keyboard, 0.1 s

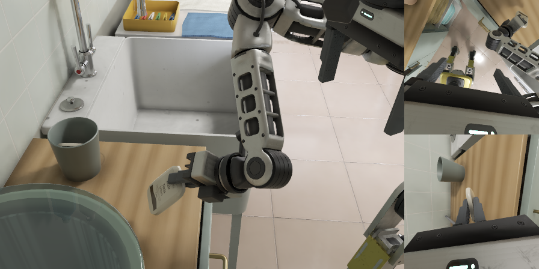R -40 562 548, -72 56 41, 67 71 21, 11. L 194 271 410, 0 100 0, -41 0 91, 110. Camera 668, 1 63 78, 100 -1 0

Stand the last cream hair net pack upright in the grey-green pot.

R> a12 r11 w8 i2 q2 l2 x2
